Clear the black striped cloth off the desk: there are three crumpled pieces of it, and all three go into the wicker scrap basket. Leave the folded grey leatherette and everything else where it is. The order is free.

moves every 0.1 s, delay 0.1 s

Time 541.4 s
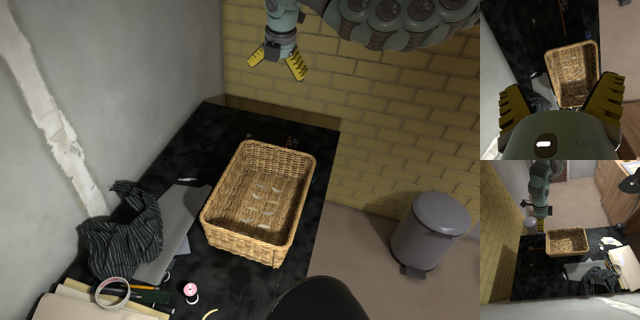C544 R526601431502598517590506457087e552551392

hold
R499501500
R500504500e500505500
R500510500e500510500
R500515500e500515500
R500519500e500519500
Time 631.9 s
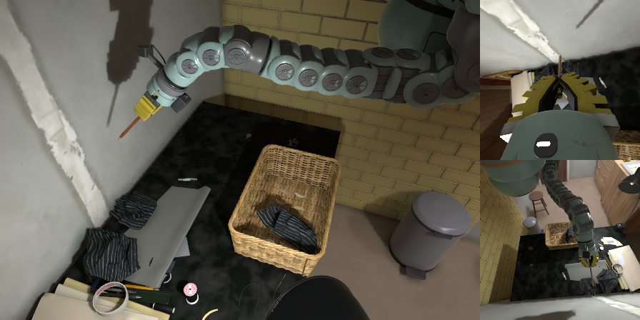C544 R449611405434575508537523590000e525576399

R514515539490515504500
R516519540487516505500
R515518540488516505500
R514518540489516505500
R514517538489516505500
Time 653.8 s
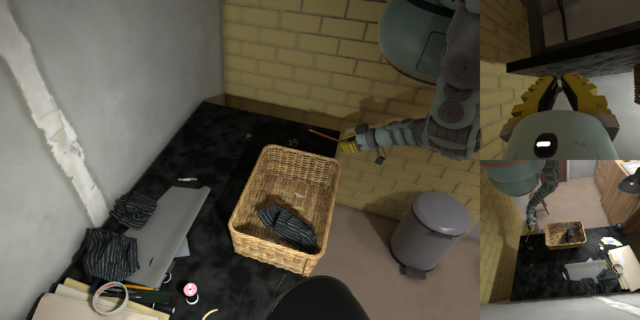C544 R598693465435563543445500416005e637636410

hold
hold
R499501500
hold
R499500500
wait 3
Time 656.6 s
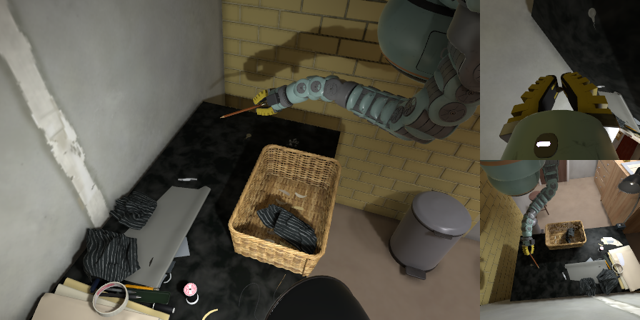C544 R517657477427558535533575443005e585622431

R461482485513488494500
R463482485513487494500
R464481485513487495500
R464481485514487495500
R464481483514487496500
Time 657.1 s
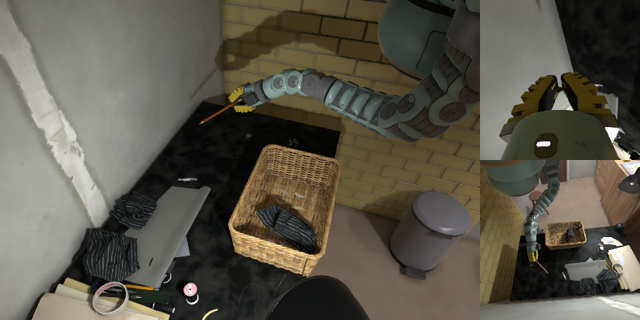C544 R497648469425558531551581471005e569617428

R464481482514487496500
R464480481514487496500
R464479479514487495500
R464478477514487496500
R464479475514487495500
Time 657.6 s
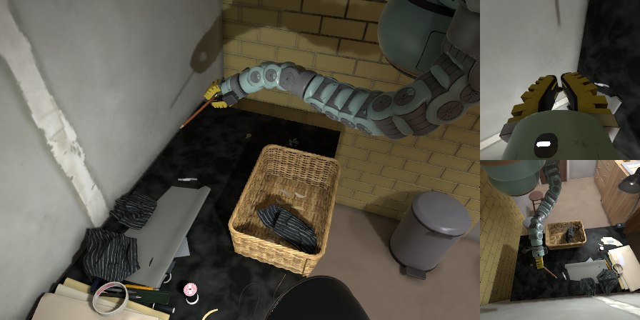C544 R479638460422557527560580504005e553610422

R466478475514487496500
R468477474514487496500
R472477473514487496500
R473476472514487496500
R476476472514487496500
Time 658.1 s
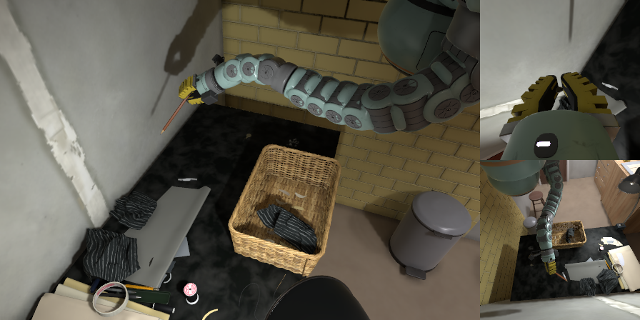C544 R463627447421557523561570537005e540600414

R478474471514487496500
R480475470514488496500
R481474469514488497500
R481472469514487498500
R482472469514487498500
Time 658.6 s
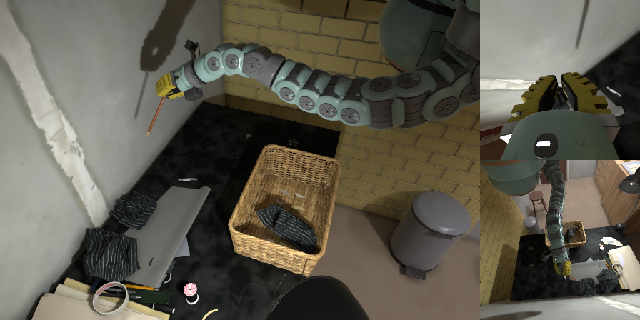C544 R452614432420557519553554565005e531591405

R481470468514487498500
R482468467515487498500
R483468467515487497500
R484466465515487498500e488471482
R485466465514487498500e489471486
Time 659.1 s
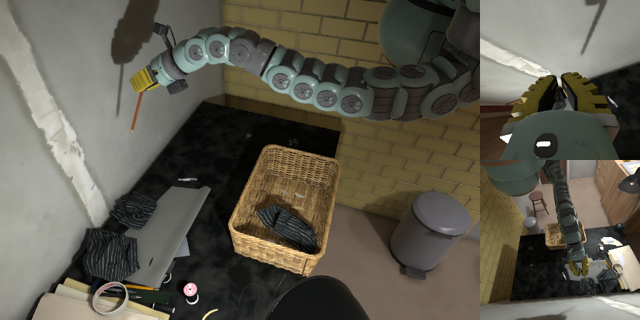C544 R443598415418556514537532587005e524577396

R487469468513488498500
R492479480509492498500e496475496
R497491491
hold
R500500500
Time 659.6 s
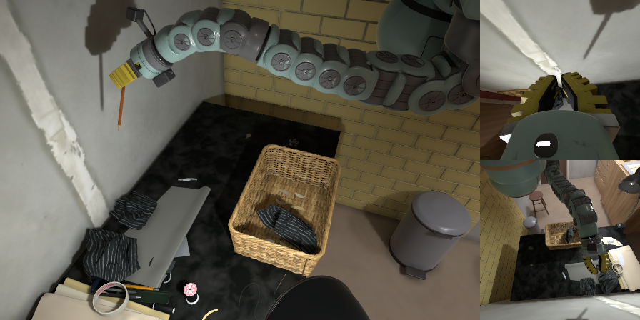C544 R439590406418556512527520594005e522568393

hold
hold
hold
hold
hold
R493497500501500508500
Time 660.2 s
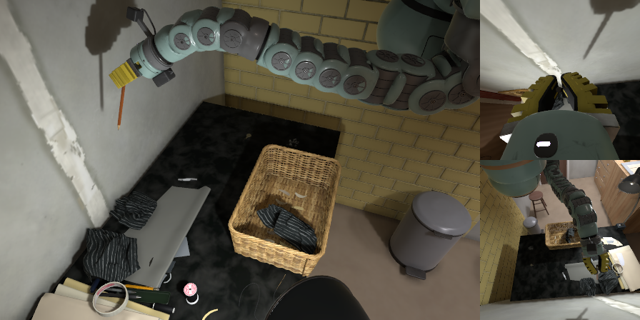C544 R439590406418556512527520594005e522568394

R486494501502500515500
R483493501503500519500e500519504
R484490501502500519500e500513507
R490493501501499513500
R496499500
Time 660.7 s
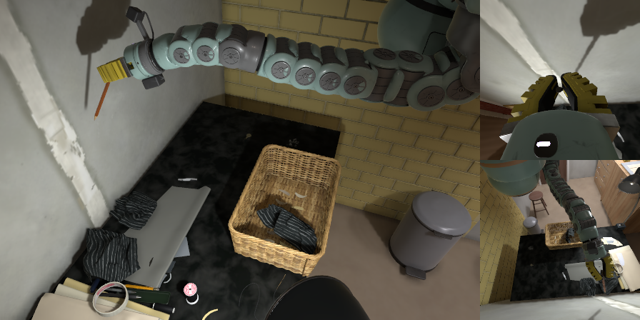C544 R433587406407534513522523595005e522573395

hold
R500499499500500501500
R500500499
hold
R500502500
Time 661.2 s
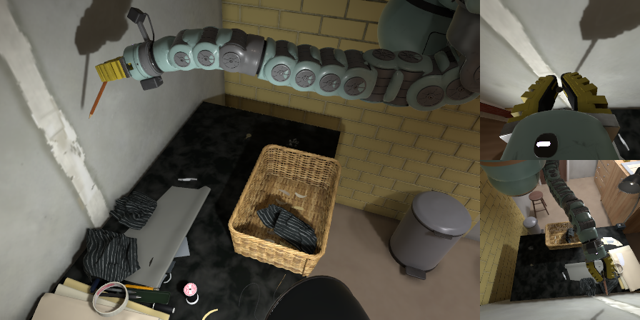C544 R432587407406532513521523595005e522575395

R500504500e500503500
R500509500e500508500
R500514500e500513500
R500518500e500517500
R500520500e500520500
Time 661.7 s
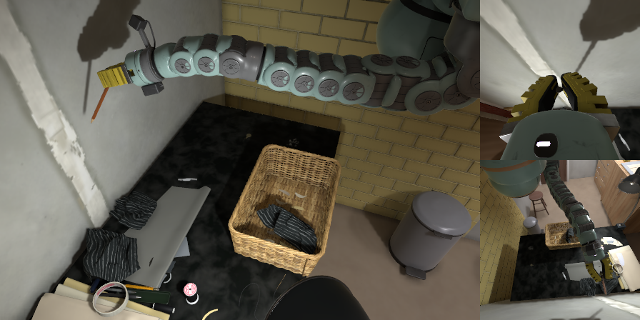C544 R432592407406532513521523595005e522579395

R500525500e500524500
R500525500e500524500
R500523500e500523500
R500522500e500523500
R500522500e500522500
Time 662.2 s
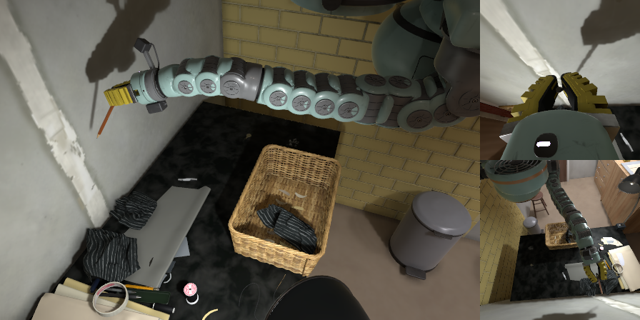C544 R432604407406532513521523595005e522591395

R500520500e500519500
R500516500e500517500
R500518500e500519500
R500519500e500519500
R500520500e500519500
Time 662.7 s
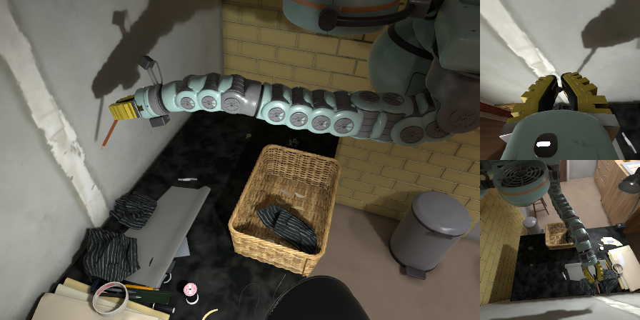C544 R432614407406532513521523595005e522601395

R500520500e500521500
R500522500e500522500
R500520500e500520500
R500521500e500521500
R500520500e500520500
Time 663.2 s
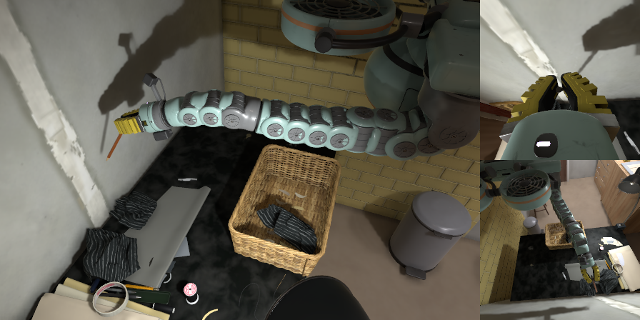C544 R432624407406532513521523595005e522611395

R500517500e500516500
R500514499e500515500
R500517500e500517500
R500513500e500513500
R500516500e500516500
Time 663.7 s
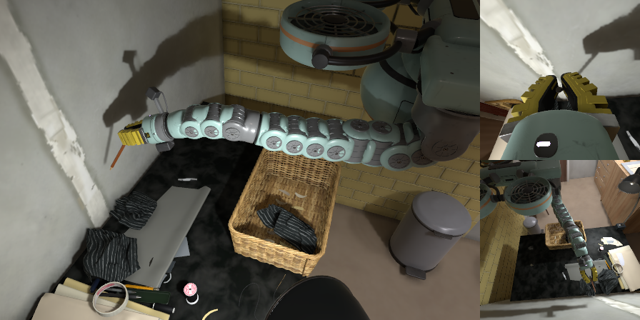C544 R432632407406532513521523595005e522619395

R500519500e500520500
R500519501e500517500
R500514500e500514500
R499517499e500518500
R500523500e500524500
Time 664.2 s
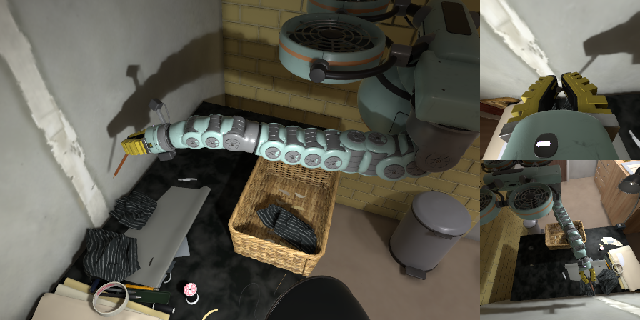C544 R432640406406532513521523595005e522628395

R501525501e501525500
R500520500e500521500
R500521500e500521500
R500517499e500517500
R500515500e500514500
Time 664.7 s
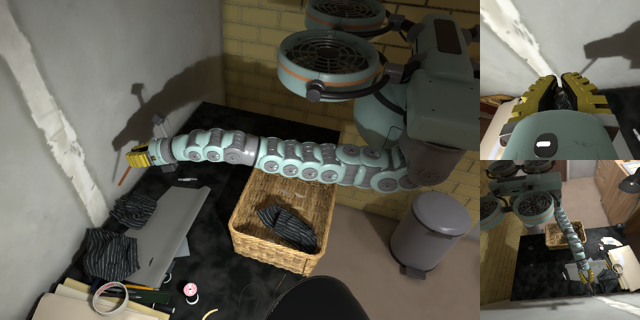C544 R432651407406532513521523595005e522639395

R500515500e500515500
R500514500e500515500
R500514500e500514500
R500514500e500514500
R500513500e500513500
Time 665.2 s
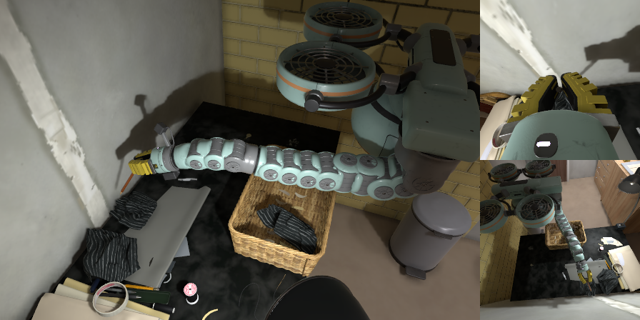C544 R432658407406532513521523595005e522646395

R500507500e500509500
hold
hold
hold
hold
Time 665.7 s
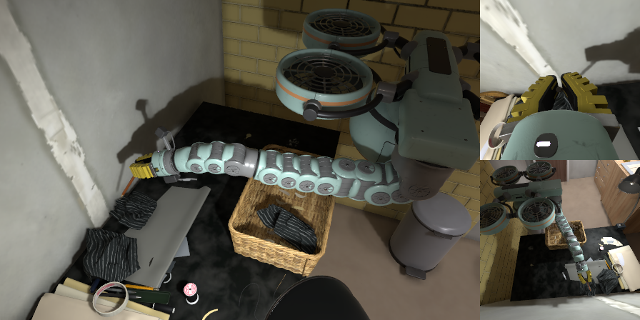C544 R432660407406532513521523595005e522648395

hold
R499509500501500502500
R497517500501500505500
R497522500501500505500e501517501
R498518500501500505500e500513502
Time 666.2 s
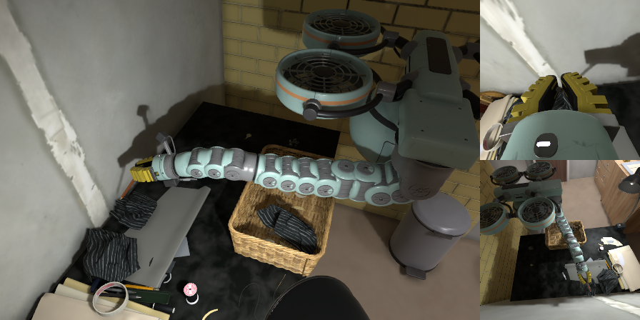C544 R432666407405528514520523595005e522652395

R499513500501500504500e501510502
R500513500e502508501
R500511500
R501511501
R502509501500500497500
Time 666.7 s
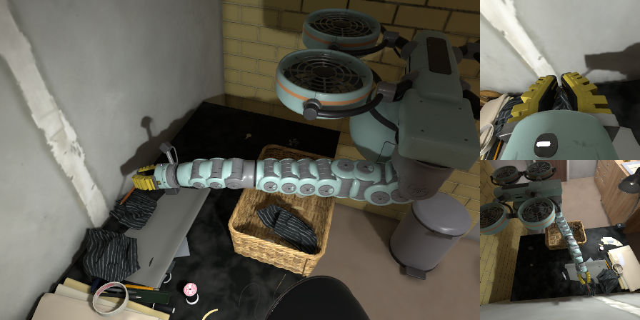C544 R431672406404524514520523595005e523656395

R504505500499500493500
R506499500498500488500
R507494499498500486500e499466504
R508491500498500485500e498469500
R510493498498500486500e499478499
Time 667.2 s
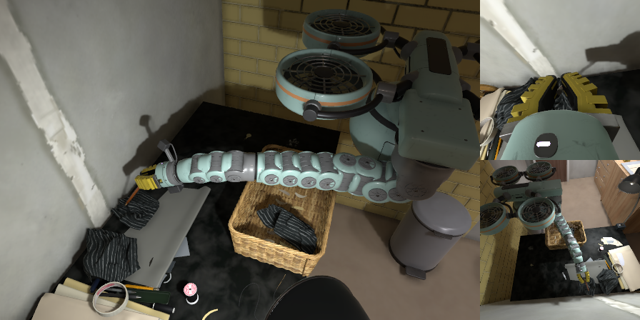C544 R434671406410541513524522595005e523647397

R512493498498500487500
R512495499499500488500e500485499
R508499499499500492500
hold
R501500501
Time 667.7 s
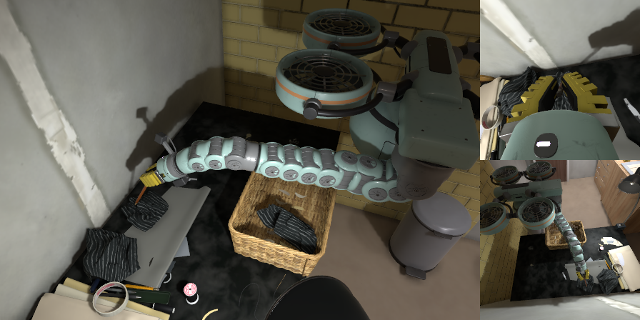C544 R439669406417555512527520594005e523642397

hold
hold
R504498499499500495500e500492499
R509495498499500491500e500488497
R512492497499500490500e500484497
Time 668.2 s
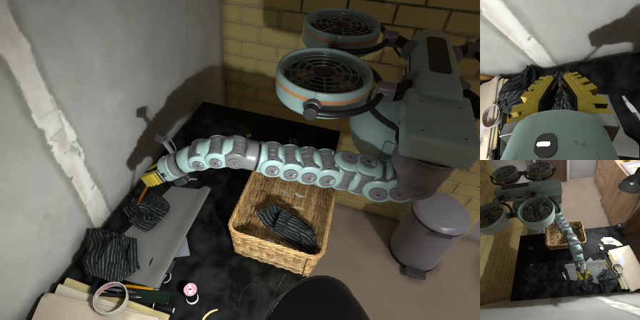C544 R440668406421560512528519594005e523640396

R512493496499500490500e501480497
R513492498499500491500e501481499
R513493498498500491500e501485499
R514498499498500490500e501490498
R514497499499500491500e500490497
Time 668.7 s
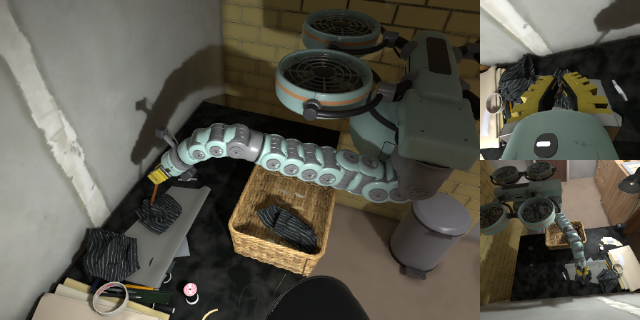C544 R447665405431572510531517593005e523634396

R509498498500500494500e500492497
R504500499500500497500e500494499
Re500498499
hold
hold
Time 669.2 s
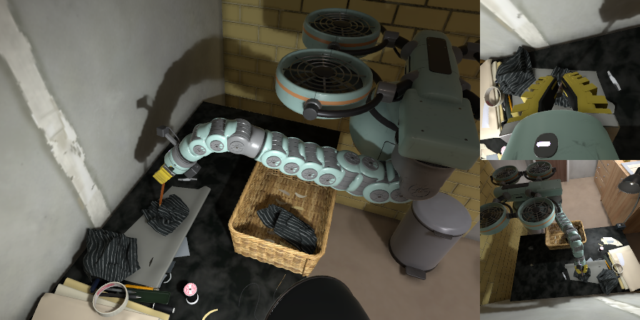C544 R449664404435575510532516593005e523633395

hold
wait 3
R500499501
hold
hold
hold
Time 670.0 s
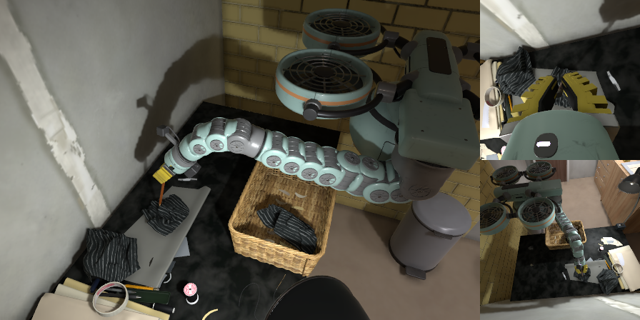C544 R449664405435575510532516593005e523632395

R499489499500500503500
R497478499500500505500
R496469497501499507500
R494468494501498508500
R490472486501497511500
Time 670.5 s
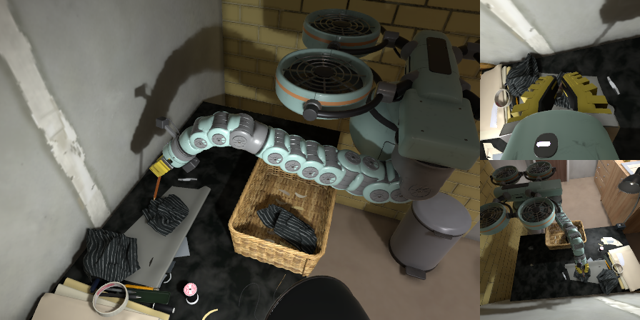C544 R447654403429569510529517594005e524629394

R486479478501495513500
R481490465501494514500
R478496457501493514500
R478502454500493513500
R481504458500493512500
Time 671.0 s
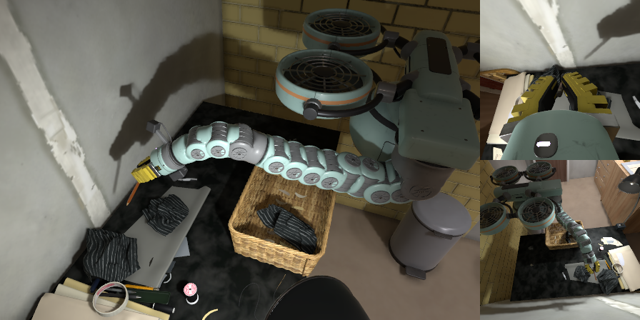C544 R438649387415552503516521596005e523631386

R485509464500494510500
R489516471500496508500e496521483
R492523478500497506500
R495527484500497505500
R497518491500498504500
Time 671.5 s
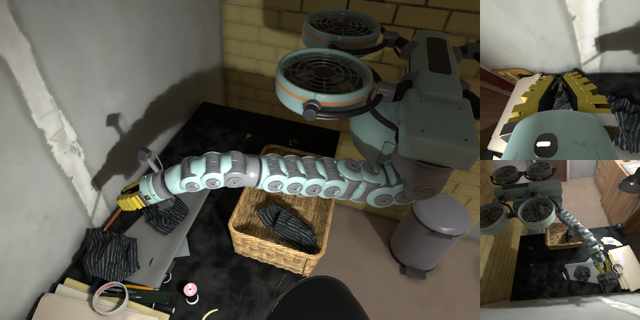C544 R433656373409541496505522597005e521639379

hold
hold
hold
hold
R500508500
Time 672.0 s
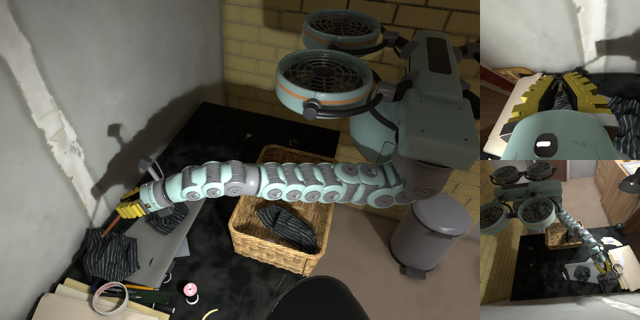C544 R432658372408539495504522597005e521643379

R500514500
R500518500
R500515501500499500500
R500513501500499499500e500501505
R500511501e500497503
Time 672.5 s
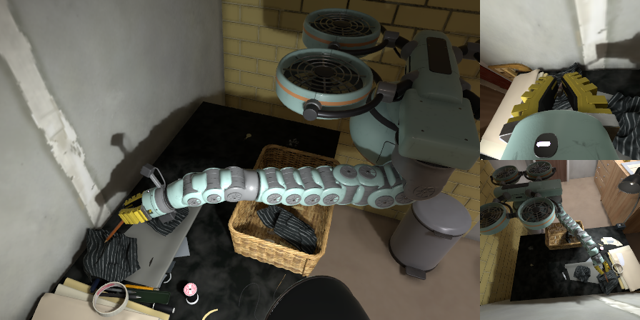C544 R432666372408540494504522597005e521647379

R502509500500500497500e501496501
R504509501500500494500
R508507502501500491500
R510496504501501490500
R511496503501501489500e501488501
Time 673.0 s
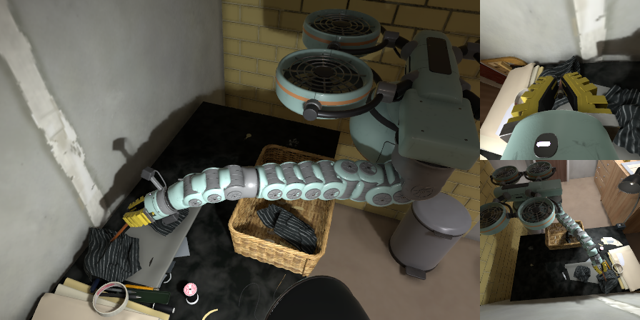C544 R435668373413549495506521598005e521644380

R510494502501500490500e500488499
R507496501500500493500e500491499
hold
R501500500500500499500
R500500499
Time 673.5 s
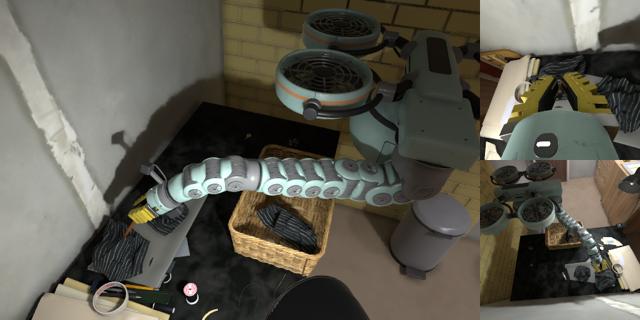C544 R438667374418557496509520598005e522640380

hold
hold
R504498501500500497500
R508497501500500494500
R510496502501501493500
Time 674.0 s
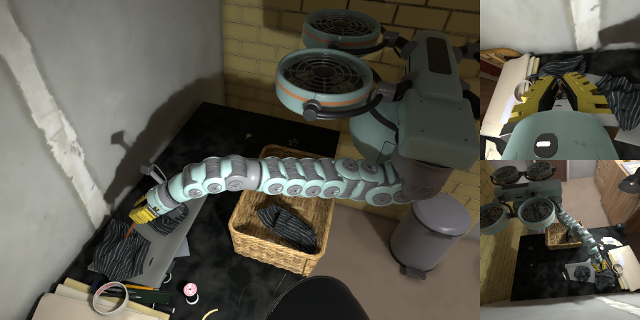C544 R439666374420560496509520598005e522639381

R510497501501501492500e502490499
R510496501500500492500e500492497
R509496501500500493500
R506498500
R503500500501500498500
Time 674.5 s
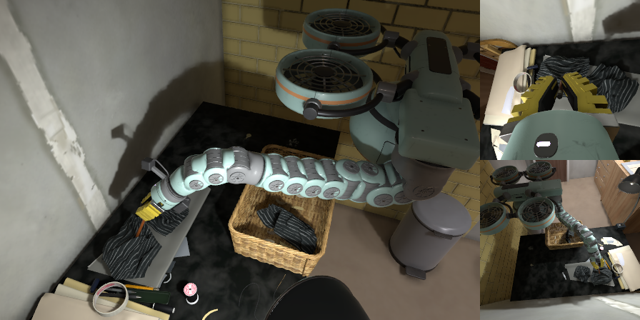C544 R444665374427569497512518598005e522636380

R501501500500500499500
hold
hold
hold
R504499502500500497500
R508498503500500495500
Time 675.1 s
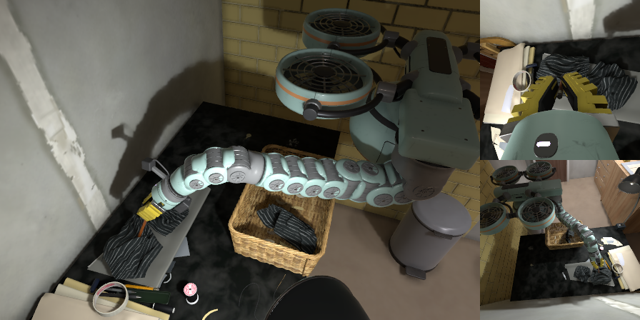C544 R444665374428569497512518598005e522635380

R510497504500501493500
R511499503501501492500
R511497503501500493500
R510497502500500493500e502493498
R507498502e501495499
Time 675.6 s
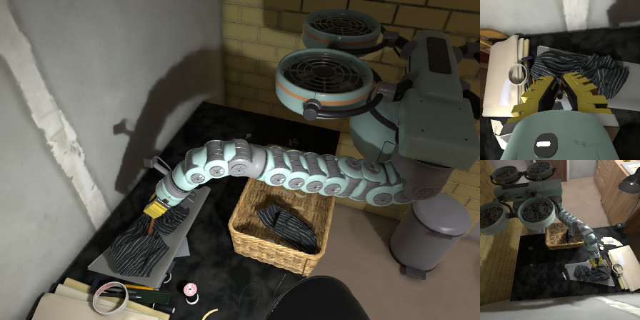C544 R449663376436577498515515598005e523631380

R503500500
hold
R500500500
hold
R500498500
R500491500501500502500
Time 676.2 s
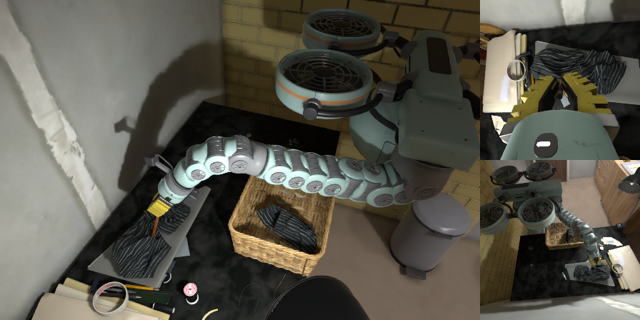C544 R450663376439579497516515598005e523630380

R499483500501500504500
R496479497500499506500
R493480495499499507500
R489487490499498509500
R485495487500498509500
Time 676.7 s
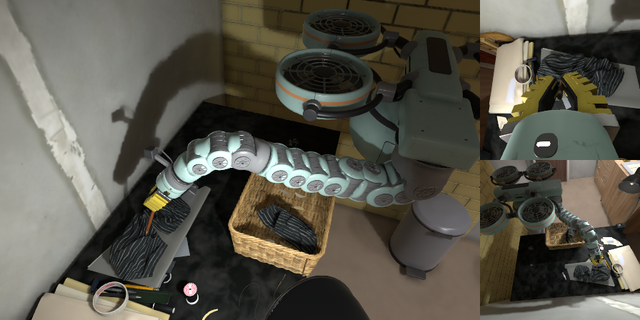C544 R448655375432573497513516598005e523628379

R486507487500498508500
R489512490500499506500
R493517495
R497516498
R500515499
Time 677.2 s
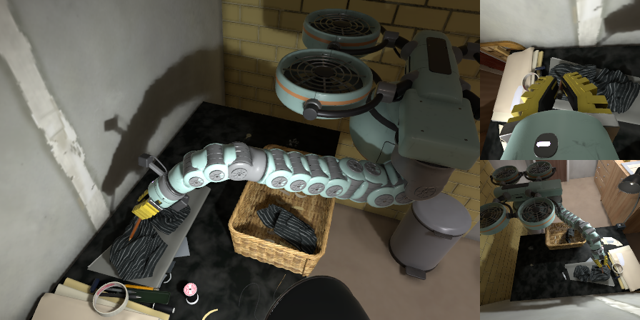C544 R443659370425566495509517598005e522633377

R501513500500500499500
R504512502500500496500
R507505503500500494500
R510502504500500493500
R511500505501501492500
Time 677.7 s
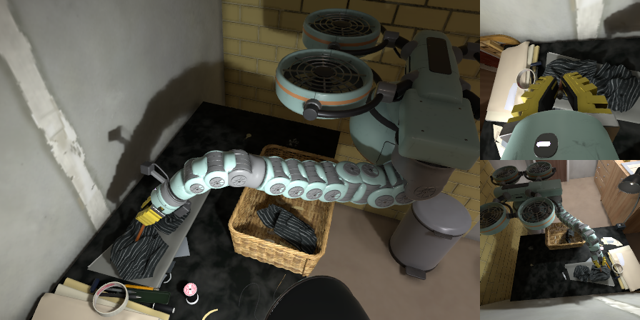C544 R445664371429570495510517598005e522636378

R512498506501501492500
R511496505501501493500
R507498503
R503500501500500498500
hold
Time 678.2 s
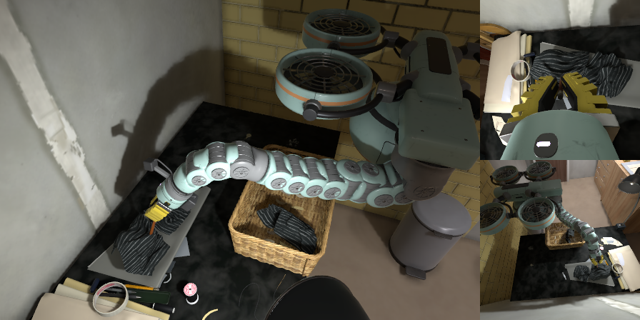C544 R449663373436577497513515598005e523633378

R500500500
hold
hold
hold
hold
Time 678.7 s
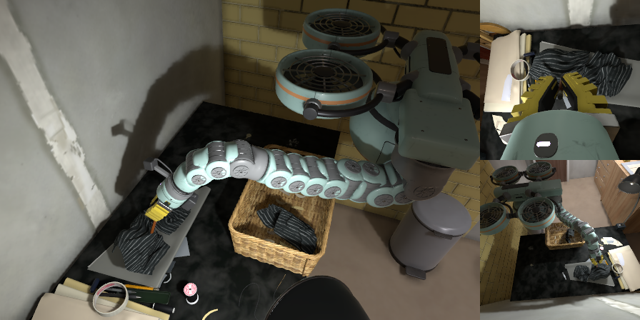C544 R450663373436577497513515598005e523632379

hold
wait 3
R503495501500500499500
R505490502500500498500
R506487502500500498500
R506487502500500497500
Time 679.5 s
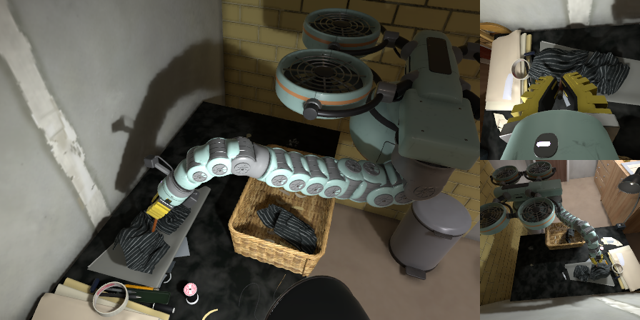C544 R451660373438578497513515598005e523630379

R506487501
R506485502500501499500
R506488501
R505487502
R505487502
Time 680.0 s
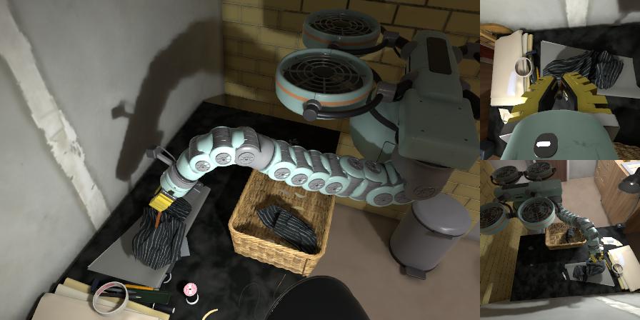C544 R454653374439579497514515598005e524625379

R504487502
R503491501
hold
hold
hold
